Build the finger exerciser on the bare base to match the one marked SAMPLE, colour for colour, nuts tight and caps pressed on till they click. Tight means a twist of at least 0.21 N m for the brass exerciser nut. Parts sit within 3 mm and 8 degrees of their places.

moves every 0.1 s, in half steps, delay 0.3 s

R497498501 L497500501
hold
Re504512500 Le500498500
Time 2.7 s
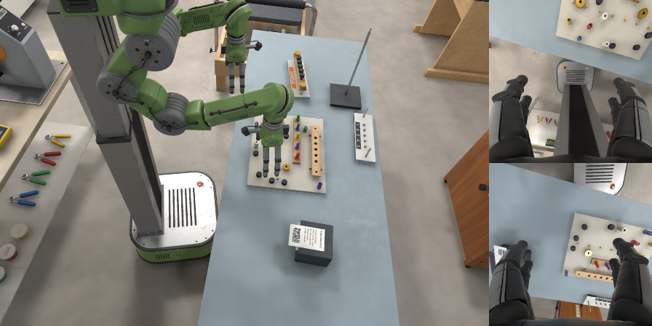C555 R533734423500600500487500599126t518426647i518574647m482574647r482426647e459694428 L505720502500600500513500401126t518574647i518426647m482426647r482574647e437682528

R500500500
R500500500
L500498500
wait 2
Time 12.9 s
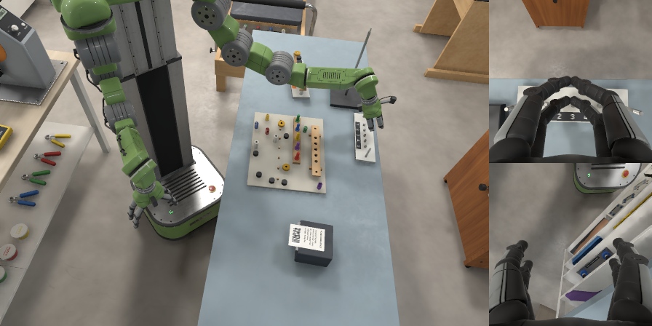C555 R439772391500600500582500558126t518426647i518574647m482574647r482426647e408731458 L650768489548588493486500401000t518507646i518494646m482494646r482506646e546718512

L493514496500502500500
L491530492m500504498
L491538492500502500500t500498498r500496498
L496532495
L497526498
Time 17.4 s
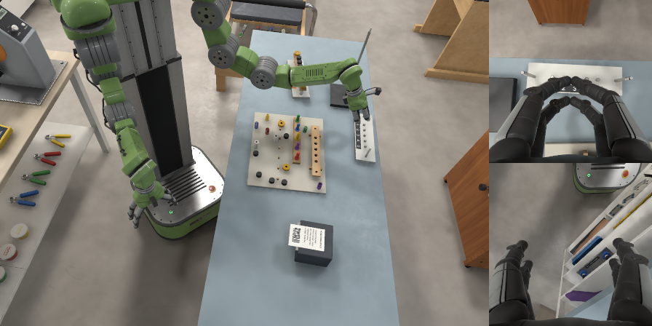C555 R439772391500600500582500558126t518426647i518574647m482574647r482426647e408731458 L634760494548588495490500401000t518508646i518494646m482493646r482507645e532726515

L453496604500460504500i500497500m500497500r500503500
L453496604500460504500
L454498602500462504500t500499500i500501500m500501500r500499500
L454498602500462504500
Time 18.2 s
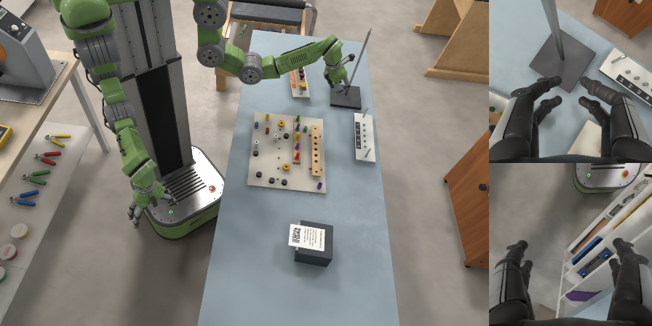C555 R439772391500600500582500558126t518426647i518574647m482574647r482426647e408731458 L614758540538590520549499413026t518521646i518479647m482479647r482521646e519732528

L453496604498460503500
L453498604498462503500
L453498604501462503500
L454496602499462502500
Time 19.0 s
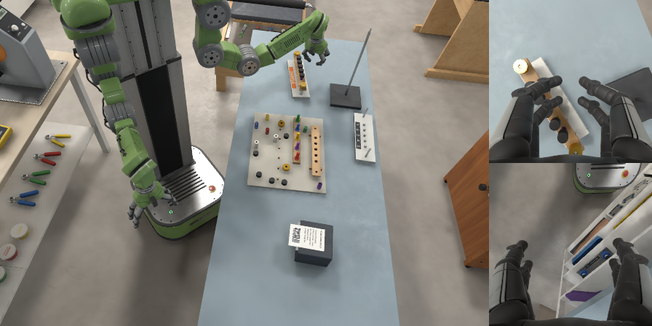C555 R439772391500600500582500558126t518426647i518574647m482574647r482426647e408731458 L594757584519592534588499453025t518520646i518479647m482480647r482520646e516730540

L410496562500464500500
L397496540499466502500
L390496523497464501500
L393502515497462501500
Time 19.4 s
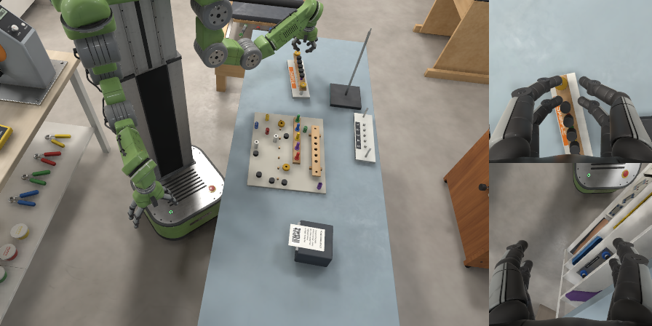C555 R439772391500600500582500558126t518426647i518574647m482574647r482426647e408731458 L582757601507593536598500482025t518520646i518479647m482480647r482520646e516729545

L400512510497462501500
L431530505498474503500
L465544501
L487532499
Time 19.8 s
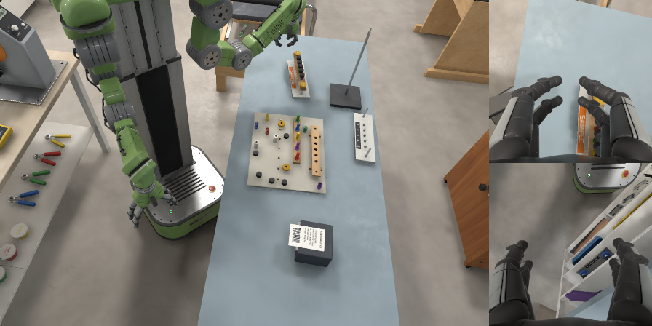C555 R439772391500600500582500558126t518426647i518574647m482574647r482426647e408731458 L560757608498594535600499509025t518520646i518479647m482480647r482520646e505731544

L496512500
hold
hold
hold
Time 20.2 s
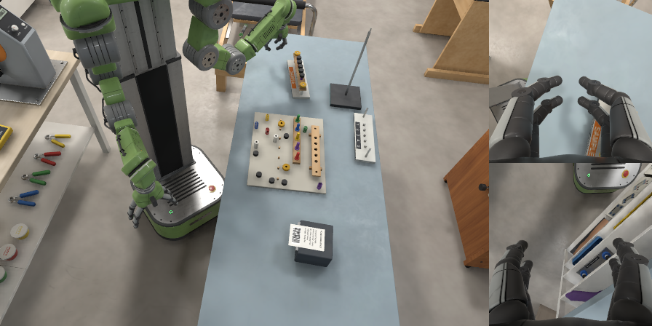C555 R439772391500600500582500558126t518426647i518574647m482574647r482426647e408731458 L550764608493594533598500520025t518520646i518479647m482480647r482520646e500734542

hold
hold
L499500502
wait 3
B501497496
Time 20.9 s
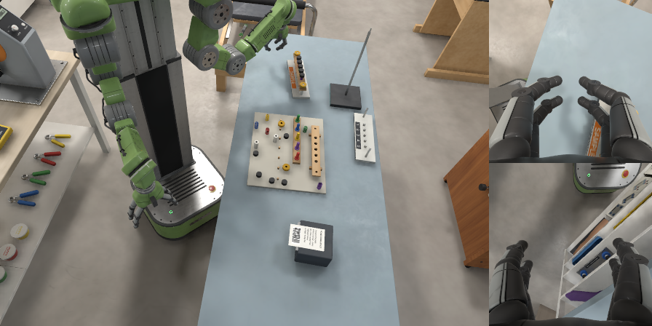C555 R439772391500600500582500558126t518426647i518574647m482574647r482426647e408731458 L550764608493594533598501520025t518520646i518479647m482480647r482520646e500734542

B505489485
B510477469
L495494493501500498500 B515464454
B518454443
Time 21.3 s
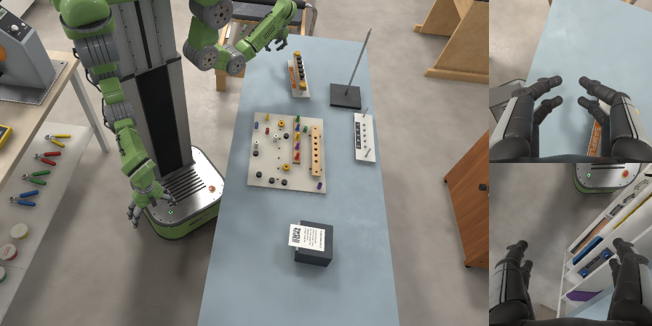C555 R438772391500600500582500557126t518426647i518574647m482574647r482426647e408731458 L551765607493594533598501519025t518520646i518479647m482480647r482520646e500734541

B520448434
B521445430
B521445430
B520448435
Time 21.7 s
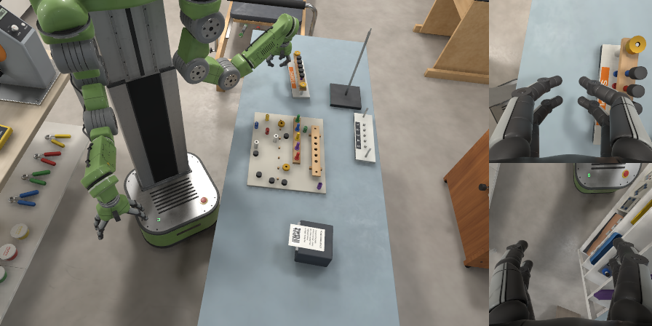C555 R409772376500600500589500545126t518426647i518574647m482574647r482426647e392731449 L553764574498594534600500505025t518520646i518479647m482480647r482520646e494734520

B518455442
L500500504 B514464453
B510475468
B505488484
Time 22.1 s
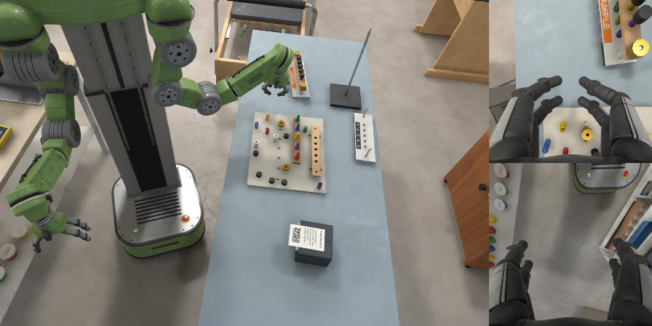C555 R362773362500600500597500524126t518426647i518574647m482574647r482426647e359731437 L546764523506594534598500482025t518520646i518479647m482480647r482520646e476734480

hold
hold
hold
hold
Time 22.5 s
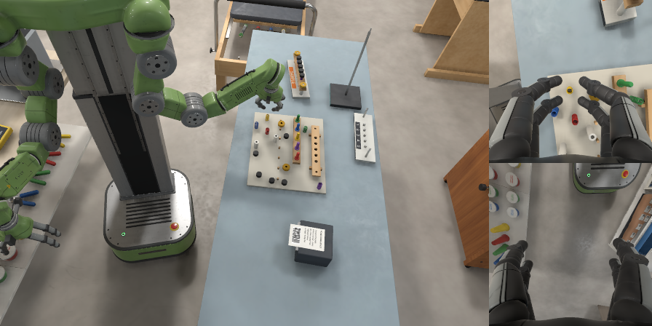C555 R348773361501600500598499518126t518426647i518574647m482574647r482426647e350731435 L542763510508594534597500476025t518520646i518479647m482480647r482520646e469734471

hold
hold
hold
hold
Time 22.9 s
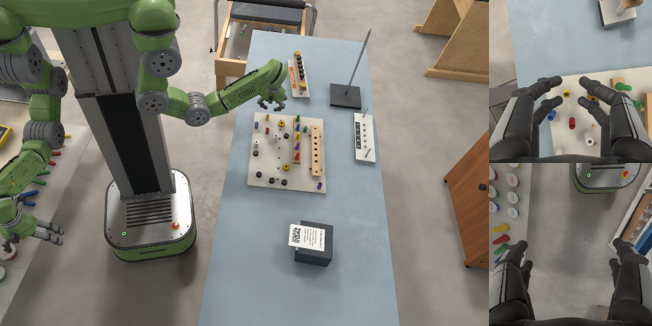C555 R350772361500600500598500518126t518426647i518574647m482574647r482426647e351731435 L543764511508594533597500476025t518520646i518479647m482480647r482520646e470734472

L500512504
L499522506
L497524505
L497520505
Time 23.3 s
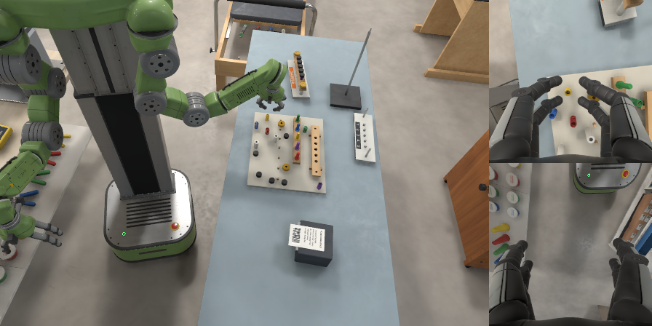C555 R350772361500600500598500518126t518426647i518574647m482574647r482426647e351731435 L543765511508594533597500476025t518520646i518479647m482480647r482520646e469735472

hold
hold
hold
L497500501
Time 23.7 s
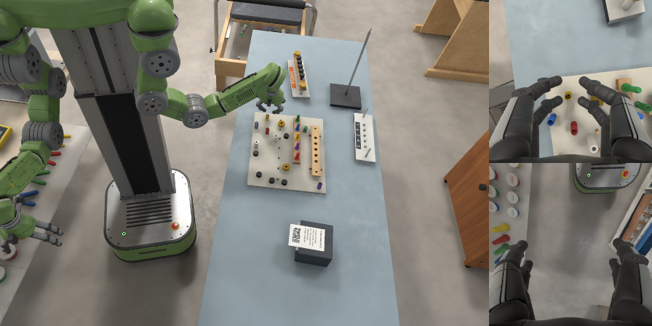C555 R350772361500600500598500518126t518426647i518574647m482574647r482426647e351731435 L543769512508594533597500477025t518520646i518479647m482480647r482520646e469736472

L497502501
L495516502
L493530501
L493534501
L496528500501500498500
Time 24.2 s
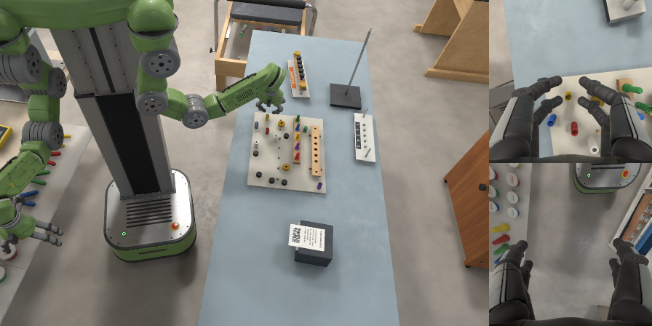C555 R350772361500600500598500518126t518426647i518574647m482574647r482426647e351731435 L543770512508594533597500476025t518520646i518479647m482480647r482520646e468737471

L497514501
hold
L499498502
Lt500498500i500504500m500503500r500498500
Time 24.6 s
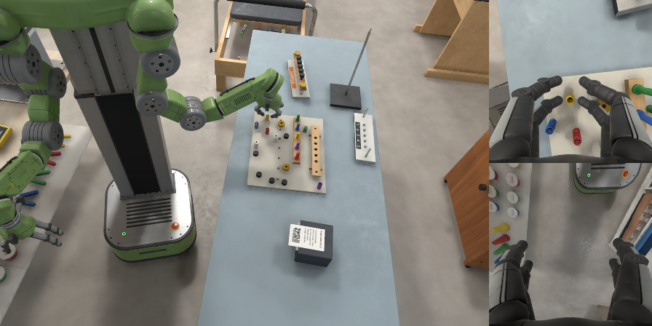C555 R350772361500600500598500518126t518426647i518574647m482574647r482426647e351731435 L542777512508594533597500477025t518520646i518479647m482480647r482520646e466740471

Lt500495500i500506500m500505500r500496500
Lm500505500r500496500
Lt500495500i500506500m500505500r500496500
Lt500496500i500506500m500505500r500496500
Lt500496500i500506500m500505500r500496500
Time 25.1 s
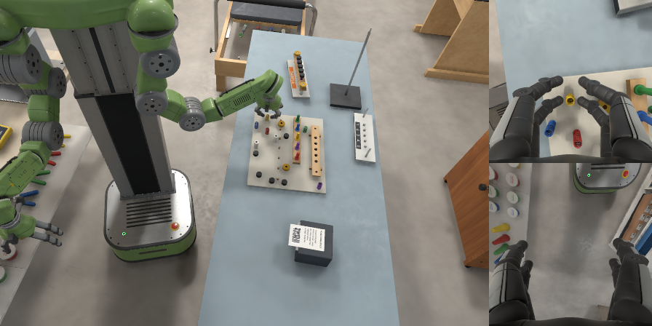C555 R350772361500600500598500518126t518426647i518574647m482574647r482426647e351731435 L542777512508594534597500477020t518518646i518482647m482482647r482519646e466740471

Lt500496500i500506499m500501499r500498500
Lt500496500i500506499m500500499r500501500
Lt500496500i500506499
Lt500496500i500504500
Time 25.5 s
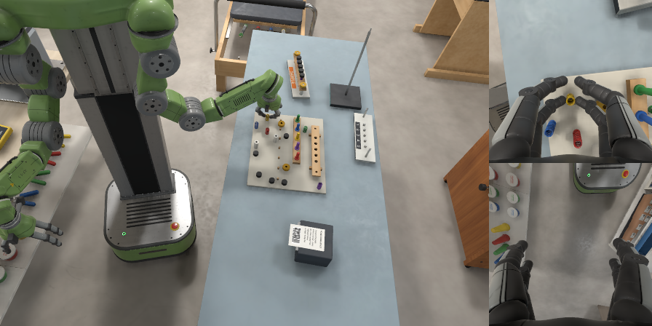C555 R350772361500600500598500518126t518426647i518574647m482574647r482426647e351731435 L542777512508594534597500477008t518512646i518489647m482486647r482515647e466740471

Lt500495500
Lt500498499i500503498m500504499r500495498
Lt500498498i500505497m500505498r500493498
Lr500494498
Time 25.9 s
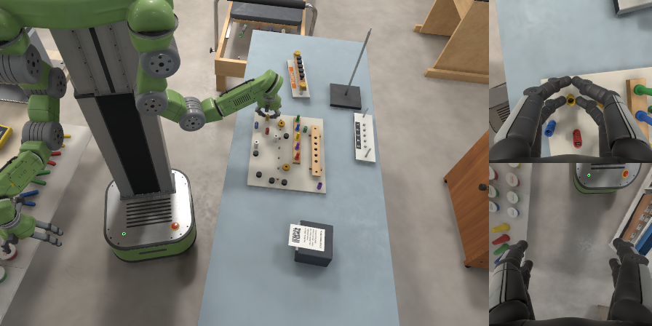C555 R350772361500600500598500518126t518426647i518574647m482574647r482426647e351731435 L542777512508594534597500477000t518508647i518494647m482486646r482517647e466740471

Lt500496498i500506498m500506498r500493498
Lt500496499
hold
L502496501
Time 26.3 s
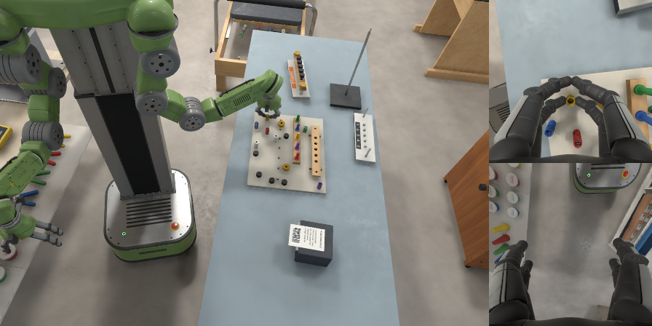C555 R350772361500600500598500518126t518426647i518574647m482574647r482426647e351731435 L542777512508594534597500477000t518508646i518495646m482487646r482515646e466740471

L513476498500502500500
L531456494500506500500
L561456489500512500500
L589466484500518500500
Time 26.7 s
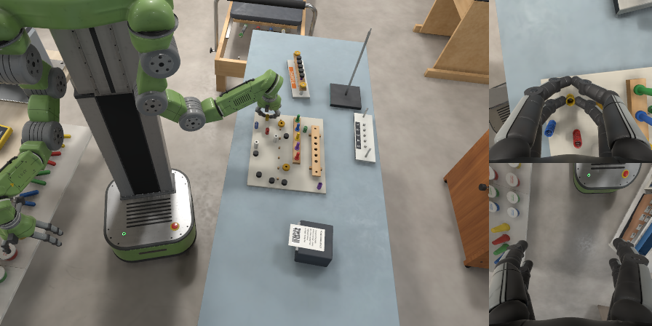C555 R350772361500600500598500518126t518426647i518574647m482574647r482426647e351731435 L542776512508594534597500477000t518507647i518495646m482486646r482514646e466740471

L604470478500520500500
L607470478498522499500i500505498
L606470479498522499500t500497499
L603468480499522497500
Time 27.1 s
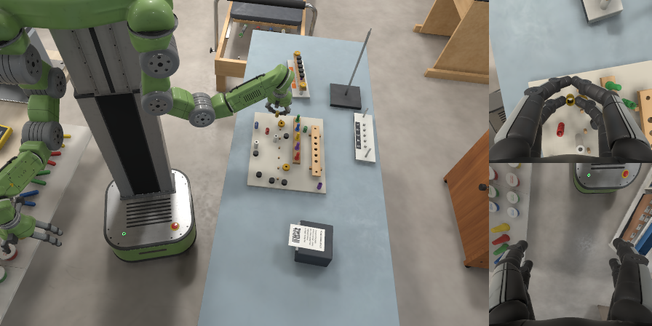C555 R350773361500600500598500518126t518426647i518574647m482574647r482426647e351731435 L555768509511594533595500469000t518507647i518495646m482486646r482514646e477735472

L603468480499522497500i500504498
L604468478499522497500t500497498
L604468478499522497500
L598470482499520497500
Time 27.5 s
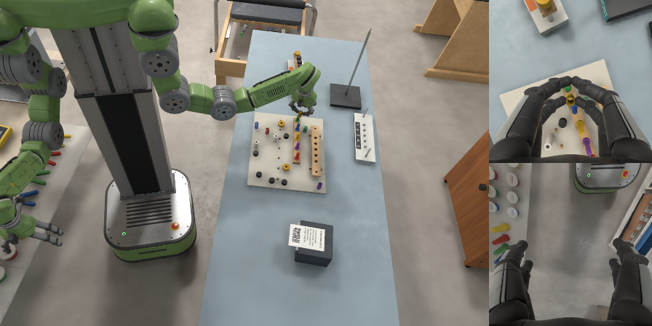C555 R350772361500600500598500518126t518426647i518574647m482574647r482426647e351731435 L578762504515594531589501454000t518507647i518495646m482486646r482514646e496726474

L578476484500516496500
L555482488500512496500
L528490495t500498499
L507494499
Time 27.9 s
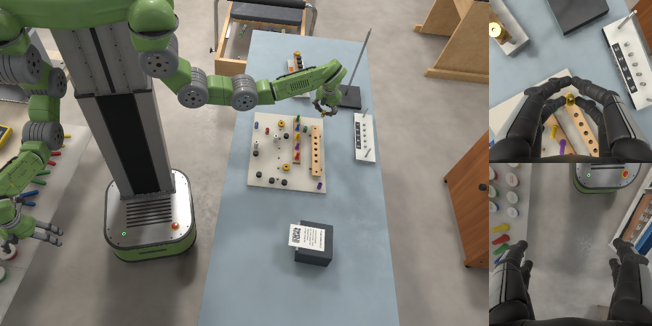C555 R350772361500600500598500518126t518426647i518574647m482574647r482426647e351731435 L600756500519594528581501441000t518507646i518495646m482486646r482514646e514712474

hold
hold
hold
hold
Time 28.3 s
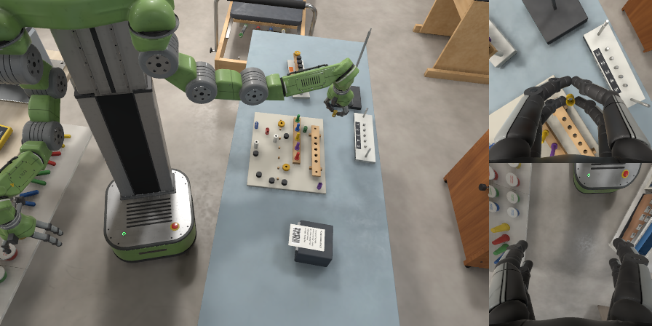C555 R350772361500600500598500518126t518426647i518574647m482574647r482426647e351731435 L608754498521594527578501437000t518508646i518495646m482486646r482514646e519706473

L498498503
hold
hold
hold
B502503500
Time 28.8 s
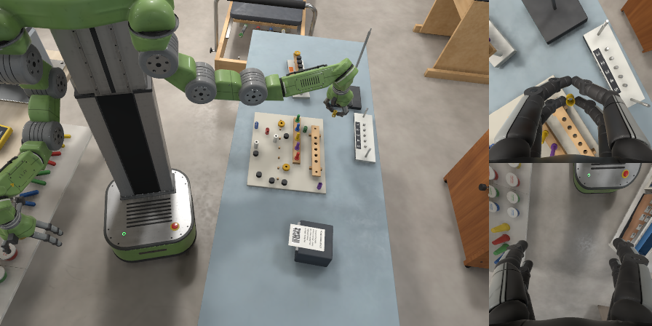C555 R350772361500600500598500518126t518426647i518574647m482574647r482426647e351731435 L608754498522594527578500437000t518508646i518495646m482486646r482514646e519707473

B508512500
B516525500
B524537500
B529544500
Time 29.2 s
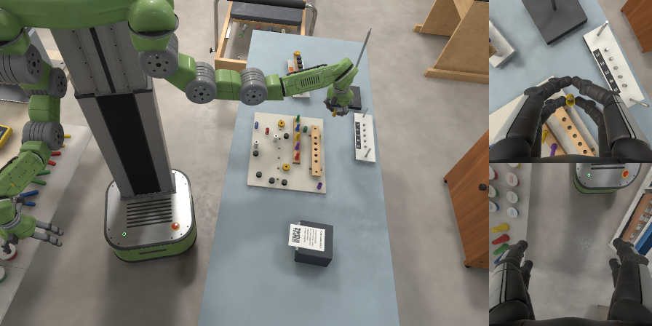C555 R351772361500600500598500518126t518426647i518574647m482574647r482426647e351731435 L609754498522594527578500437000t518508646i518495646m482486646r482514646e519707473

B531546500
B529544500
B524538500
B517528500
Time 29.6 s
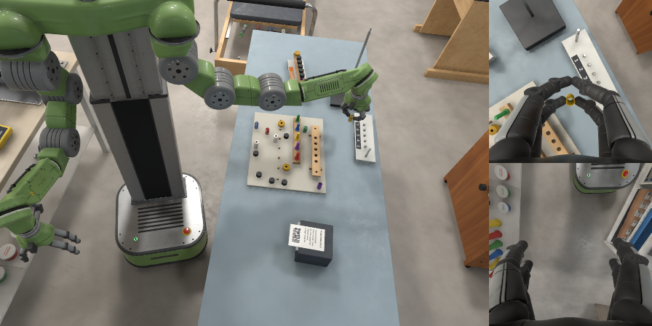C555 R369772353500600500598500518126t518426647i518574647m482574647r482426647e367731428 L627754490522594527578500437000t518508646i518495646m482486646r482514646e535707467

B509514500
hold
hold
hold
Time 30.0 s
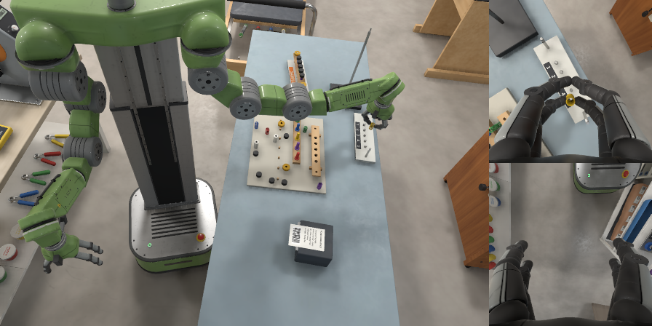C555 R386773346500600500598500518126t518426647i518574647m482574647r482426647e385731421 L644755483521594527578500437000t518508646i518495646m482486646r482514646e552707459

hold
hold
hold
hold
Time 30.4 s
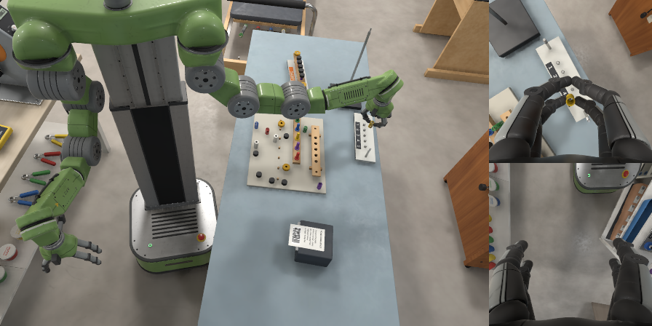C555 R384773347500600500598500518126t518426647i518574647m482574647r482426647e386731420 L642753484522594527578500437000t518508646i518495646m482486646r482514646e553707459

hold
hold
hold
hold
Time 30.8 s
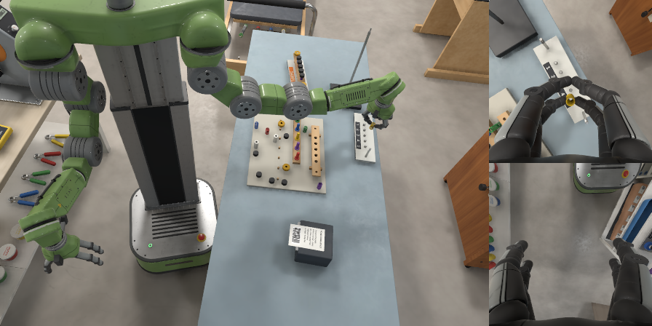C555 R385772346500600500598500518126t518426647i518574647m482574647r482426647e386731420 L643754483522594527578500437000t518508646i518495646m482486646r482514646e554707459

L500502500
L499516502
L498528503
L497522505
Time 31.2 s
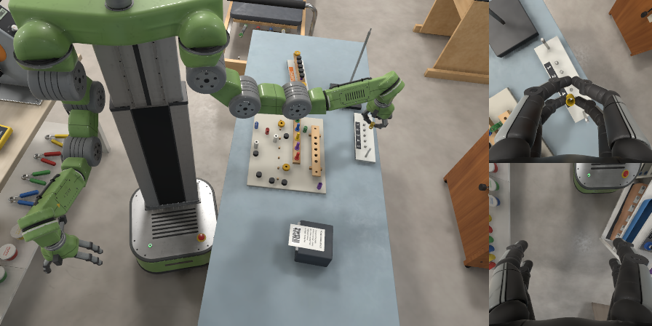C555 R385772346500600500598500518126t518426647i518574647m482574647r482426647e386731420 L643754483522594527578500437000t518508646i518495646m482486646r482514646e554707459

hold
hold
hold
hold
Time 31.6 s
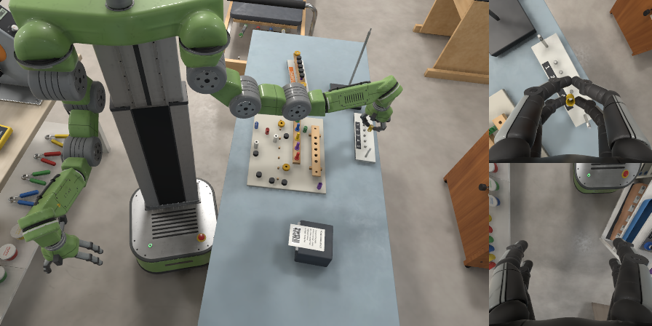C555 R385772346500600500598500518126t518426647i518574647m482574647r482426647e386731420 L643759484522594527578500437000t518508646i518495646m482486646r482514646e553708459

hold
hold
L497496501
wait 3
L501516498
L504536498498502499500
L503550499
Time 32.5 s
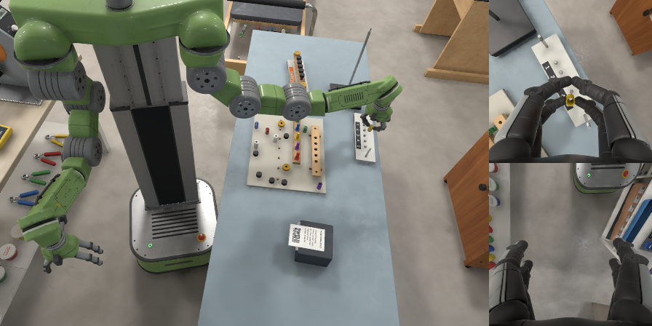C555 R385772346500600500598500518126t518426647i518574647m482574647r482426647e386731420 L643758484522594527578500437000t518508646i518495646m482486646r482514646e553708459

L500554500500500500500i500503499
L497544501
L497530501
L497524501
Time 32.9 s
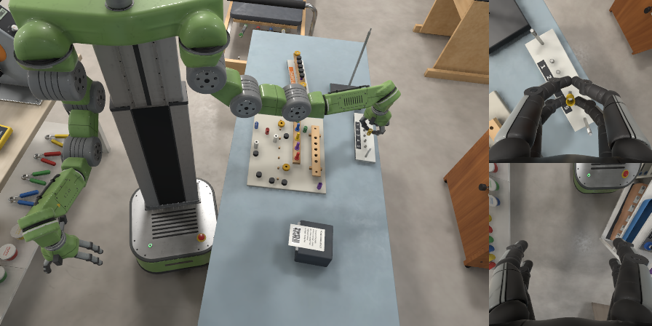C555 R385772346500600500598500518126t518426647i518574647m482574647r482426647e386731420 L644765483522594526577500437000t518508646i518495646m482486646r482514646e554710459

L497518501i500503498
L497510501
hold
hold
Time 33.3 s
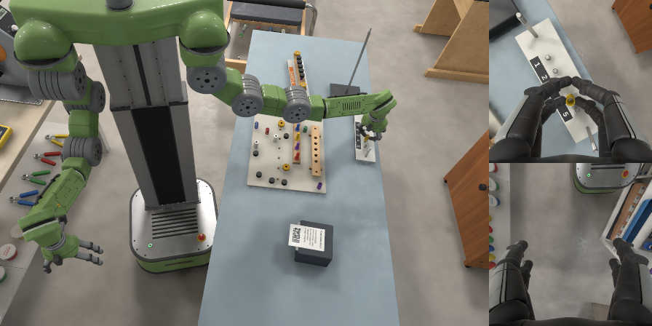C555 R385772346500600500598500518126t518426647i518574647m482574647r482426647e386731420 L644774483521594527578500437000t518508646i518495646m482486646r482514646e554711459

hold
Lt500500499i500502499m500505499r500495499
Lt500505500i500494501m500500499r500500499
Lt500512500i500486501m500495500r500504500
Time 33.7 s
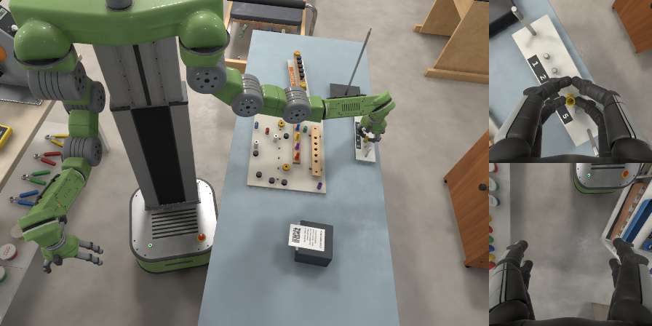C555 R385772346500600500598500518126t518426647i518574647m482574647r482426647e386731420 L644775483522594526577500437000t518508646i518495646m482486646r482514646e554712459

Lt500512501i500484501m500494500r500506500
Lm500494501
Li500495500m500497500
L496480502m500499500
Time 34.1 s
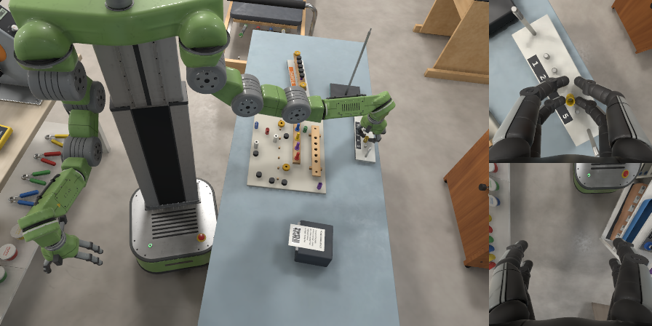C555 R385772346500600500598500518126t518426647i518574647m482574647r482426647e386731420 L644775483522594526577500437017t518518646i518484647m482483646r482517646e554712459

L494450503
L484436505497492501500i500499500m500499500r500501500
L469446506496476502500i500499500
L457466508495460504500i500499500
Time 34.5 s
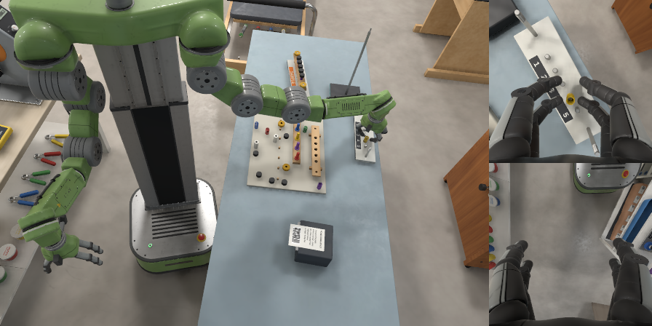C555 R385772346500600500598500518126t518426647i518574647m482574647r482426647e386731420 L644772483522594526577500437026t518521647i518479647m482480646r482520646e554712459

L451484509495446504500i500501500
L447496509493436505500i500501500
L441502510491434504500
L438502513492434502500
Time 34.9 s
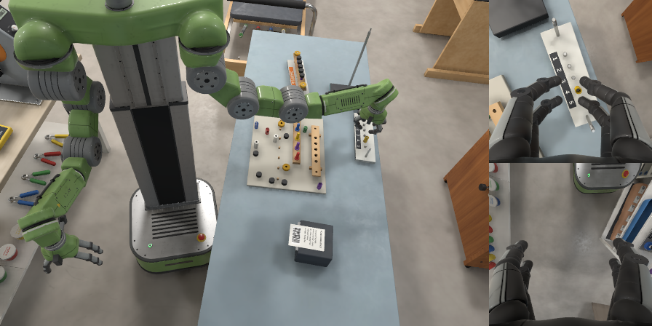C555 R385772346500600500598500518126t518426647i518574647m482574647r482426647e386731420 L637763484515595527589499454027t518521647i518478647m482479646r482521646e552711459

L433504513492434502500
L432504510490434501500
L431504509491434500500
L429504508491434500500
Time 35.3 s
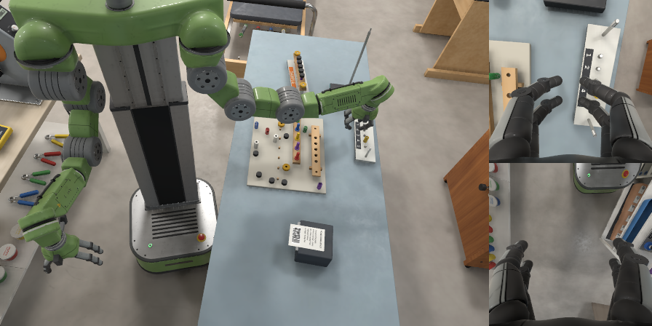C555 R385772346500600500598500518126t518426647i518574647m482574647r482426647e386731420 L625763486501597525600499501026t518521647i518479647m482479647r482521646e549713460

L427504507491434500500
L425504503492434498500
L420506499493432496500
L415506496495434497500
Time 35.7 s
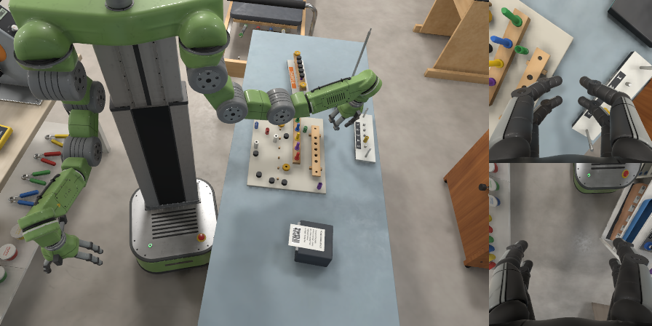C555 R385772346500600500598500518126t518426647i518574647m482574647r482426647e386731420 L608764488492598516585499552026t518521647i518479647m482479647r482521646e540719463

L412504494495434497500
L409504490494434494500
L408506487496434495500
L407506486496434495500
